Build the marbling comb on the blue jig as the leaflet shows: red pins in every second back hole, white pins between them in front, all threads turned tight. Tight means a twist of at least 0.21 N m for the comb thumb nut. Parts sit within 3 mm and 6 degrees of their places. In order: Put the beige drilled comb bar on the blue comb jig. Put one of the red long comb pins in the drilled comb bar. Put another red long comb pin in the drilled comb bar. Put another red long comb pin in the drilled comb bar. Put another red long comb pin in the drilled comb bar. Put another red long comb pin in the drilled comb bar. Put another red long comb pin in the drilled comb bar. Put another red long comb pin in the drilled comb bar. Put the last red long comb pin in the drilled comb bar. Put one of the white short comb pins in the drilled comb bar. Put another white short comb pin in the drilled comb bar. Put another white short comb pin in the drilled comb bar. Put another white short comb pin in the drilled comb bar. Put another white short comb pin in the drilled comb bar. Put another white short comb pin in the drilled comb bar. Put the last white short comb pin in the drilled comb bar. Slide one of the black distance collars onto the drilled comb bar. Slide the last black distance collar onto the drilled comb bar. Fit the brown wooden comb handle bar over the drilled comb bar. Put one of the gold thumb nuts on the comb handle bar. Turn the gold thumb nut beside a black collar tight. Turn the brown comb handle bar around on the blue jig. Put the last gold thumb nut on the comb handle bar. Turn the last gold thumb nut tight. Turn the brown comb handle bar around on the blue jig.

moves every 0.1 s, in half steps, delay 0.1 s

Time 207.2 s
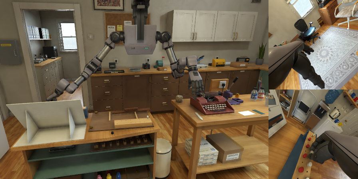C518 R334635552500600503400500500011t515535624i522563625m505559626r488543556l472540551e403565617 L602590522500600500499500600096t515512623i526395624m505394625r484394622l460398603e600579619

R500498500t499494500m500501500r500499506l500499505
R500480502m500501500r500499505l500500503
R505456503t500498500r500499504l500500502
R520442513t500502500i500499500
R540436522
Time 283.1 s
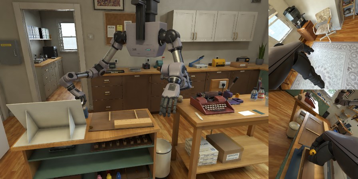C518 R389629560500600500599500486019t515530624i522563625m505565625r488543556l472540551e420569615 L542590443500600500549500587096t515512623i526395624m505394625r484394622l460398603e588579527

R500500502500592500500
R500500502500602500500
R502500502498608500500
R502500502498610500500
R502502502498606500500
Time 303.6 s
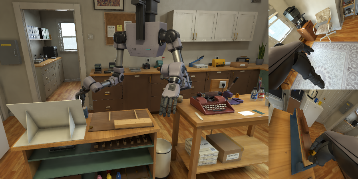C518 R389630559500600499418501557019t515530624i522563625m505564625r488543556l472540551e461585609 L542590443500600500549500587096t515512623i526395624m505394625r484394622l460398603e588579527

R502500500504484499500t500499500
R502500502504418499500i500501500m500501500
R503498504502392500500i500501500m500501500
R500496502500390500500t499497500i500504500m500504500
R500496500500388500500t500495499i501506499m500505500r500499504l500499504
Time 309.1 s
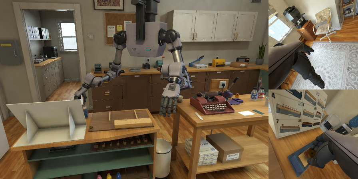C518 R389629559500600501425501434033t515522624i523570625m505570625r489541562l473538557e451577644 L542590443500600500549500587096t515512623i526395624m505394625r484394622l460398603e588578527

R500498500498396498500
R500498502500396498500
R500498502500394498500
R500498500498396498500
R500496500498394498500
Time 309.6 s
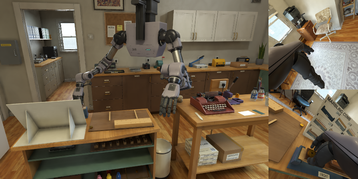C518 R389630559499600501510502401032t515523624i523570625m505570625r489540566l473538559e426562650 L542590443500600500549500587096t515512623i526395624m505394625r484394622l460398603e588579527

R498496498500396498500
R500500498502396498500
R502502498502396498500t500503500i500498500m500498500
R500502500502396498500t500505500i500496500m500496500
R500500500502410498500i500496500m500496500
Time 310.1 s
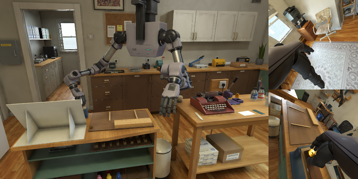C518 R389630559499600500587501451031t515523624i523570625m505570625r489540566l473538559e419567627 L542590443500600500549500587096t515512623i526395624m505394625r484394622l460398603e588579527

R502498498502448498500t500504500i500496500m500496500
Rt500499500i500496500m500496500
R500500502i500496500m500496500
Ri500498500m500496500
R500500500500506500500i500501500m500496500
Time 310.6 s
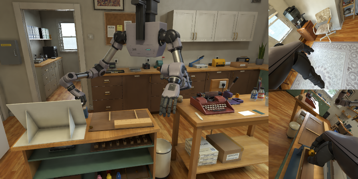C518 R389630559500600500599500490023t515526624i522564625m505563625r489540566l473538559e421570613 L542590443500600500549500587096t515512623i526395624m505394625r484394622l460398603e588579527

R498500500500522500500t501504500i500498500m500499500
R498500502500538500500t501514497i499493498m500496498r500500498l500500499
R500500502500548500500t502521494i499489497m500492496r500500497l500500497
R500500502500554500500t503525491i499487495m500488494
R502500500500556500500t504527490i499486495m500487494r500500497
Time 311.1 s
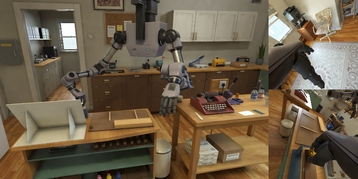C518 R389630559500600500594500466020t514528624i522563625m505562625r489540564l473538558e420568621 L542590443500600500549500587096t515512623i526395624m505394625r484394622l460398603e588579527

R502500500498556500500r500500497l500500498
R500500500498556500500l500500498
R500500500498556498500r500500497l500500498
R500500500498556500500l500501498
R502500500498558500500
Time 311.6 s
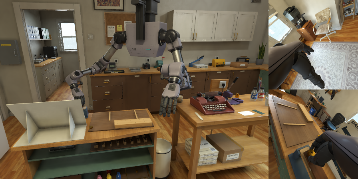C518 R389630559500600501566500425018t514529624i522563625m505561625r489540560l473538554e419564637 L542590443500600500549500587096t515512623i526395624m505394625r484394622l460398603e588578527

R502500498500556500500t505525491m500488495r500501498l500501498
R502500498500556500500
R502500500498556500500
R502500500498558500500t504526490r500501499l500501499
R502500500500556500500
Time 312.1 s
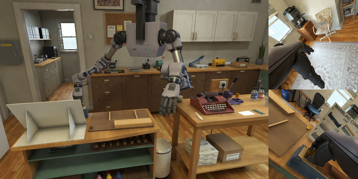C518 R389630559500600500520500402018t514529624i522563625m505561625r488541557l473539552e424561648 L542590443500600500549500587096t515512623i526395624m505394625r484394622l460398603e588578527

R502500498500556500500
R502500498498556502500r500501499l500501499
R502500500498556502500
R502500500500556502500
R502500498500558500500
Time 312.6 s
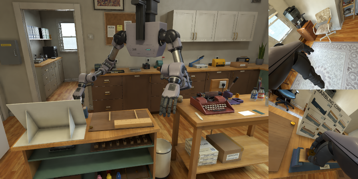C518 R389630559500600500469500405018t514529624i522563625m505561625r488543556l472540551e436567651 L542590443500600500549500587096t515512623i526395624m505394625r484394622l460398603e588579527

R502500498500556500500
R500500498500556500500
R500500498500558502500
R500500498500558502500
R500500498502556502500
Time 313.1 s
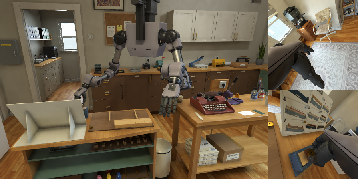C518 R389630559500600500426500433018t514529624i522563625m505561625r488543556l472540550e450576645 L542590443500600500549500587096t515512623i526395624m505394625r484394622l460398603e588579527

R500500498502556500500
R500500498500558500500
R500500498500556500500
R500500498502556502500
R500500498502556502500
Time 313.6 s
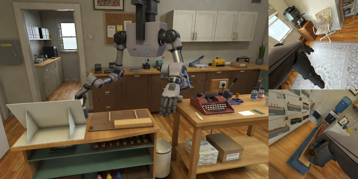C518 R389630559500600499403500478018t514529624i522563625m505561625r488543556l472540550e460583632 L542590443500600500549500587096t515512623i526395624m505394625r484394622l460398603e588579527

R500500498500556500500
R498500498500556500500t506526491i499486495
R500500498502558500500
R500500498502552500500
R500500498500536500500
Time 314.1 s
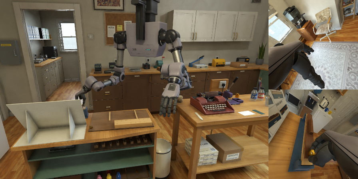C518 R389630559500600500404500529018t514528624i522563625m505561625r488543556l472540550e463585617 L542590443500600500549500587096t515512623i526395624m505394625r484394622l460398603e588579527

R500500498500524500500
R500500500500492500500
hold
hold
hold
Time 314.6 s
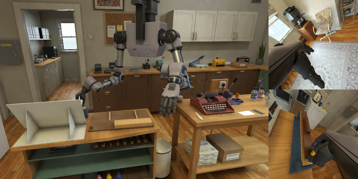C518 R389630560500600500408500538018t515528624i522563625m505560625r488543556l472540550e463585614 L542590443500600500549500587096t515512623i526395624m505394625r484394622l460398603e588579527

hold
R500498498500498500500t503516495i499491497m500494497
R499498496502490500500t500503500i500498500m500499500
R499498496502454500500t500499500i500501500m500501500
R500496498500418498500
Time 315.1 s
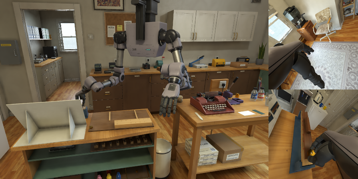C518 R389630559500600500406500535019t515528624i522563625m505561625r488543556l472540550e463585615 L542590443500600500549500587096t515512623i526395624m505394625r484394622l460398603e588579527

R500498500498402498500t500500499i500501500m500501500
R500498498498396500500t500499500m500501500
R502498498498394500500t500496500i500503500m500504500
R502498500498394498500t500495500i500505500m500509499r500498504l500498504
R500500502498396498500t500496500m500510499r500499505l500499504
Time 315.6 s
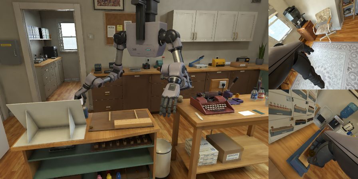C518 R389630559500600501413500452025t515525624i522566626m505564625r488543556l472540550e456580638 L542590443500600500549500587096t515512623i526395624m505394625r484394622l460398603e588578527

R500500502498396498500t500499500m500506500r500500506l500499504
R500500502498396498500t500501500i500501500m500501501r500499506l500499505
R500498500500396498500m500498501
R500498500500398498500r500499503l500499504
R500498500499396496500
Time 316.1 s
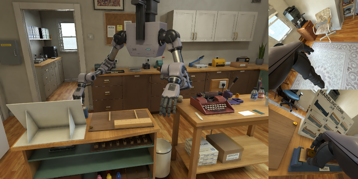C518 R389630559499600501499501400034t515522624i523570626m505571626r489540565l473538558e427562650 L542590443500600500549500587096t515512623i526395624m505394625r484394622l460398603e588579527

R498500502499396496500r500500501
R500500500499402496500t500501500i500498500m500498500
R502500500499436496500t499504500i499494500m500494500
R502502500502476498500
Rt500504501i499494500m500494500
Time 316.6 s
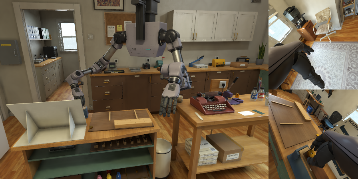C518 R389630559500600499568500427028t515524624i522567626m505567626r489540566l473538560e420564636 L542590443500600500549500587096t515512623i526395624m505394625r484394622l460398603e588579527

Rt500504501i499494500m500494500
Rt500504500i499494500m500499500
Rt501507498i500496499m500497498
R498500500500512500500t502519494i499491497m500491496r500500498l500500498
R498500500500526500500t503529489i499486494m500485493r500500497
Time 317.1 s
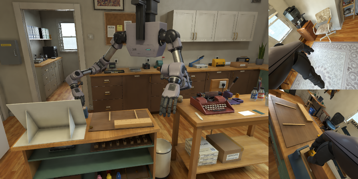C518 R389630559500600500568500427021t515527625i522562626m505564626r489540566l473538560e420564636 L542590443500600500549500587096t515512623i526395624m505394625r484394622l460398603e588579527

R500500500500532500500t502523492i499488495m500488495l500500497
R498500498500532500500t504525491i499487495m500487494r500500497
R498498498500532500500t506528489i499486494m500485493r500500497l500500498
R498498498498532500500t507531487i499485494m500484492l500500498
R498498498498520500500r500500497l500500498
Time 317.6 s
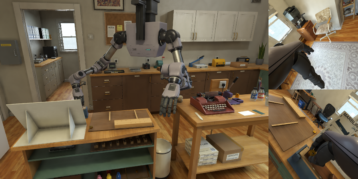C518 R390630559501600501547500412019t512529624i522561625m505563625r489540561l473538556e421562643 L542590443500600500549500587096t515512623i526395624m505394625r484394622l460398603e588579527

Rt507531488m500484493l500500498
Rr500501497l500501498
hold
R498498498500504500500
R498500498500514502500t508531488r500501499l500501498
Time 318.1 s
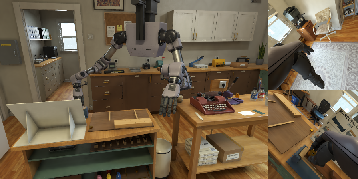C518 R390630559501600500539500408018t512529624i522561625m505563625r488541557l473539553e421562645 L542590443500600500549500587096t515512623i526395624m505394625r484394622l460398603e588579527

R498500498500522502500
R498498498500516500500
hold
R498498498500502500500
hold
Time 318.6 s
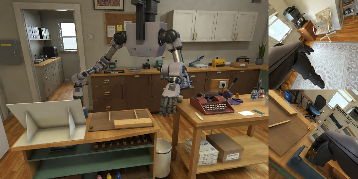C518 R390630559500600500529500404019t513529624i522561625m505563625r488542556l472539551e423561647 L542590443500600500549500587096t515512623i526395624m505394625r484394622l460398603e588579527

R498498498500504500500t509531487r500501499l500501500
R498498498500512500500
R498498498500520500500
R498500500500526500500
R498500500500526502500
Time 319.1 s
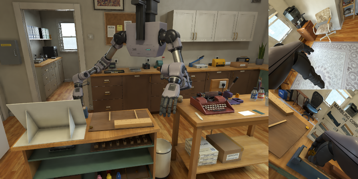C518 R389630559501600500519500402018t514529624i522562625m505563625r488543555l472540551e424562648 L542590443500600500549500587096t515512623i526395624m505394625r484394622l460398603e588579527

R498498500500516502500
hold
R498498500500502500500
hold
Rt506524492i499488496m500488495
R498500500500502500500t502508498i500496499m500496499
Rt500499500i500501500m500501500
hold
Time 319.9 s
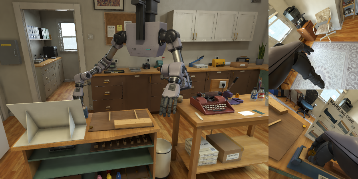C518 R389630559500600500510500400020t513528624i522562625m505564626r488543555l472540551e426562650 L542590443500600500549500587096t515512623i526395624m505394625r484394622l460398603e588579527

Rt501500500i500501500
Rt501500500m500501500
Rt501498500i500502500m500503500
Rt501494500i501507500m500506500r500499503l500499502
Rt501494500i501509500m500507500r500497506l500499504
Rt501496500i501506500r500498507l500499504
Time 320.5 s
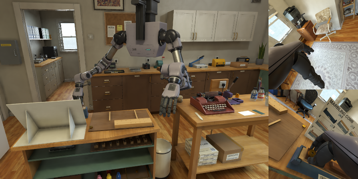C518 R389630559500600500509500400031t514523624i522569626m505569625r488542557l472540552e426562650 L542590443500600500549500587096t515512623i526395624m505394625r484394622l460398603e588579527

Rt501499500m500502500r500498506l500499505
Rr500500505
Rt500501500r500500503l500499503
R500498500l500499502
R500494500t500502500i500498500m500498500r500500501
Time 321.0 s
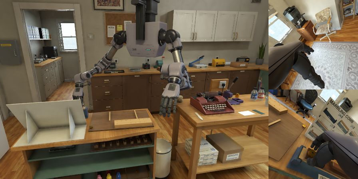C518 R389630559500600500509500400037t515521624i523573626m505572626r489540566l473538559e426562650 L542590443500600500549500587096t515512623i526395624m505394625r484394622l460398603e588579527

R498476498t500503500
R495458495t501509498i500495499m500495498r500500498l500500499
R478448477500498500500t500501500i500499500m500499500r500499500l500500501
R462450458500496500500r500500501l500500501
R450456442500496500500m500502501r500500501l500500501
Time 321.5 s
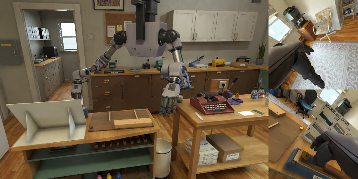C518 R386621556500600500510500400028t516526624i522569625m505569625r489540565l473538559e421558650 L542590443500600500549500587096t515512623i526395624m505394625r484394622l460398603e588579527

R447466440500496500500
R455490453500496500500
R473514470500496500500
R490518488
hold
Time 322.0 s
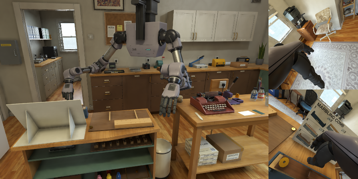C518 R376618544501600500514500401032t515524624i523570625m505570625r489540566l473538560e418564633 L542590443500600500549500587096t515512623i526395624m505394625r484394622l460398603e588579527

R498500500
hold
B501501500
B508505499
B519512497
B526517495
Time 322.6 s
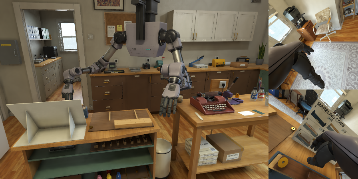C518 R375618543500600501513501401032t515524624i523570625m505570625r489540566l473538560e418565631 L542591442500600500549500587096t515512623i526395624m505394625r484394622l460398603e588579526

B525516495
B514509498
hold
hold
hold
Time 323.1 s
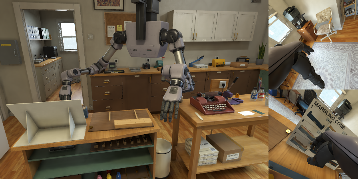C518 R376618533500600500512500401032t515524624i523570625m505570625r489540566l473538560e419565621 L541590430500600500550500587096t515512623i526395624m505394625r484394622l460398603e588579514

hold
hold
hold
R486480515
R469462532500498500500
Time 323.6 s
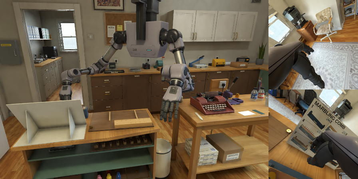C518 R375618534500600500512500401032t515524624i523570625m505570625r489540566l473538560e419565621 L541590431500600500550500587096t515512623i526395624m505394625r484394622l460398603e588579515

R444474554500496500500
R430498569500494500500
R427514571498494500500
R436522564
R455536544500498500500
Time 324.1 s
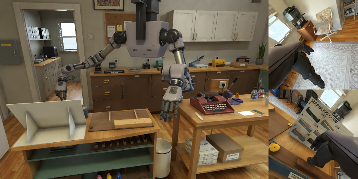C518 R360615549500600500516500401032t515524624i523570625m505571625r489540566l473538560e409551629 L541590431500600500550500587096t515512623i526395624m505394625r484394622l460398603e588578515

R479542520
R496532503
hold
R500502500
R500502500
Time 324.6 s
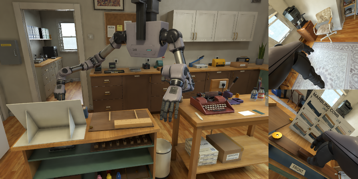C518 R355622553500600500517500401032t515524624i523570625m505571625r489540566l473538560e409553626 L541590431500600500550500587096t515512623i526395624m505394625r484394622l460398603e588579515

hold
hold
hold
R502514500
R502530500t500502500i500498500m500498500
R502534498t500505500i499495500m500495500
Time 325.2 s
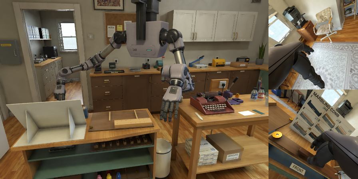C518 R355623553500600500517500401032t515524624i523570625m505571625r489540566l473538560e410553625 L541590431500600500550500587096t515512623i526395624m505394625r484394622l460398603e588579515

R502528498i499495500m500495500
R500516500t500504500i499494500m500495500
R500506500t500504500i499494500m500495500
Ri499494500m500495500
Rt500504500i499494500m500494500
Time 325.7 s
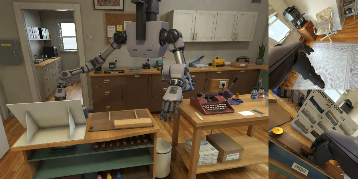C518 R356629553500600500517500401019t515529624i522563626m505564626r489540566l473538560e411557622 L541590431500600500550500587096t515512623i526395624m505394625r484394622l460398603e588579515

Rt500499500i500499500m500494500
Rt500506498i500495498m500497498
Rt502519494i499490496m500493496r500500498l500500498
Rt503530488i499485494m500488493r500500497
R500500500t504532487i499484494m500486493r500500497l500500497
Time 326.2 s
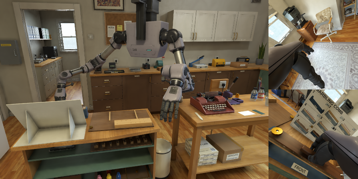C518 R356629553500600500517500401013t515531624i522559625m505560625r489540565l473538559e411557622 L541590431500600500550500587096t515512623i526395624m505394625r484394622l460398603e588579515

Ri499483493m500485492r500500497
Rr500500497l500500498
Rr500500497l500500498
R500496500r500500497l500500498
R500474500500502500500
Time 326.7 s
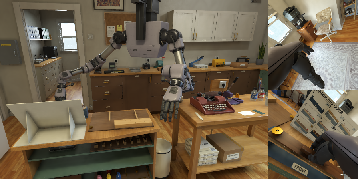C518 R356629553500600500517500401012t515532624i522559625m505560625r489540560l473538556e411557622 L541590431500600500550500587096t515512623i526395624m505394625r484394622l460398603e588579515

R498454498500506500500m500485493r500501497l500501498
R496460499500518500500
R496480499498530500500
R500492500498522500500r500501499l500501498
R500496500500508500500
